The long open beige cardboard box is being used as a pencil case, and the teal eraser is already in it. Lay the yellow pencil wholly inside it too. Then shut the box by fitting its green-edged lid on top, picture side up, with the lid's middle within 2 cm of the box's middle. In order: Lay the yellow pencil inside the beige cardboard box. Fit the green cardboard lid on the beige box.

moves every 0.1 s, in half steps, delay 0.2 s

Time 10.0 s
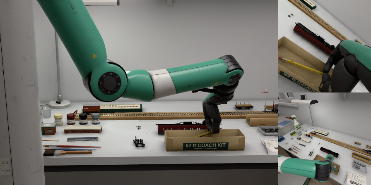C513 R563602555505600500498500600000t524545633i528568636m509554585

Rt500496500m500500506
Rm500500505
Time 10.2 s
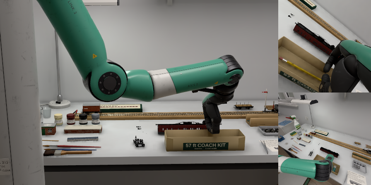C513 R563602555505600500498500600000t524542633i527572636m509554586

Rm500500503
Rm500500502
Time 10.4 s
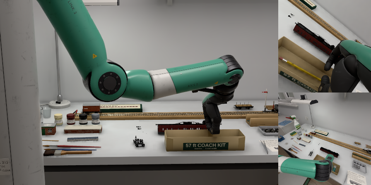C513 R563602555505600500498500600006t524539633i527577636m509554590

hold
Rm500500501
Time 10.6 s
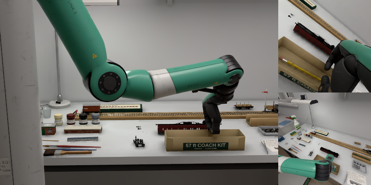C513 R563602555505600500498500600006t524539633i527577636m509554591

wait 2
R498482504t500496500i499504499
R491462509t500497500i499503499
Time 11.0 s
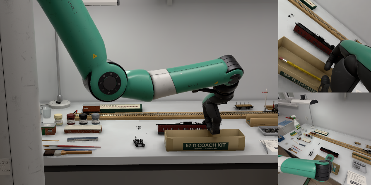C513 R563602555505600500498500600006t524539633i527577636m509554593

R478442526502500498500t500492501i499508500
R460434547506500496500t500489500i498511500
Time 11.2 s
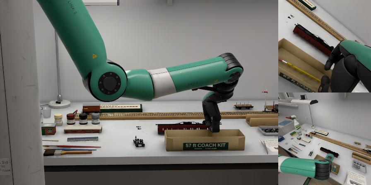C513 R563599555505600500497500600009t524537633i526579635m509554593

R443446570510498495500t499486506i497515507
R427464587513498493500t496485514i496517516
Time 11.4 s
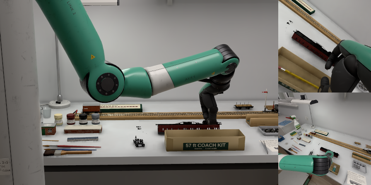C513 R560592559506600501498499600014t524534633i526583635m509554593

R421474594513498491500t498484518i497514517
R419478594515498491500t500481514i499515512
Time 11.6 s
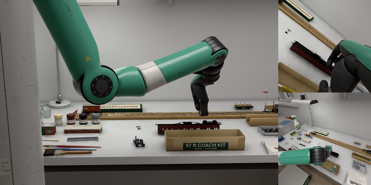C513 R552587567509599505497495600028t523525636i524593639m509554593

R421480594515498491500t501481507i500512505
R421480594513498491500i500511501
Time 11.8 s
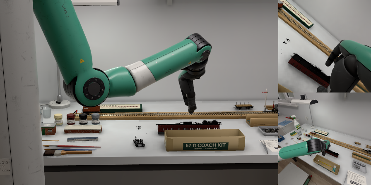C513 R543584578512599510496490599044t521514649i521604652m509554593

R421484596513498491500t501494500i500507500
R419488598511498491500t501498500
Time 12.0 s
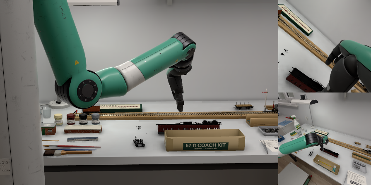C513 R535581589516598515495486599061t522502653i521613655m509554593

R419490598507500490500t499499500
R419496598503500490500
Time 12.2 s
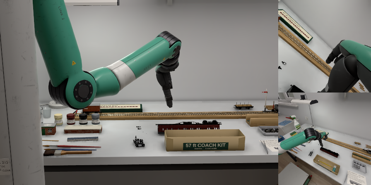C513 R526580600519596519494482598066t522499653i521617655m509554593

R418500600499500490500
R418502600497502492500
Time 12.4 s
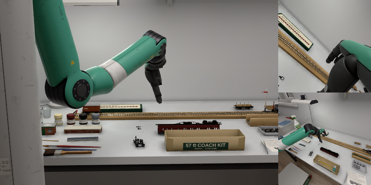C513 R517579611523595520493481598067t522498653i521618655m509554593

R420506602495502492500
R420510602493502489500
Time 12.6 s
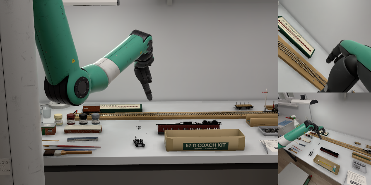C513 R507579622526595518493483598068t521498654i521618655m509554593

R418512602489504489500
R418516602489504489500
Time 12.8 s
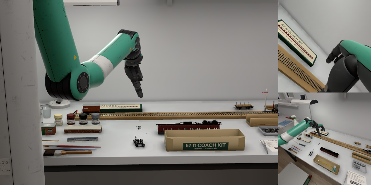C513 R499580633530594515494486599068t521498654i521618655m509554593

R420520602489504489500
R423526599489504491500
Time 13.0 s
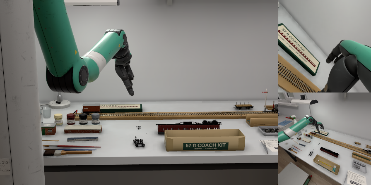C513 R490581644534594510495491600068t521498654i521618655m509554593

R432540585492502493500
R447554566496500496500
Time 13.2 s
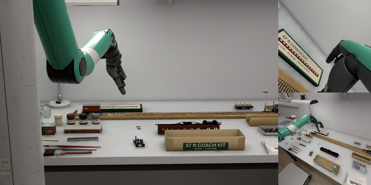C513 R481584654538592505497496600068t521498654i521618655m509554593

R465550542498500498500
R480536523
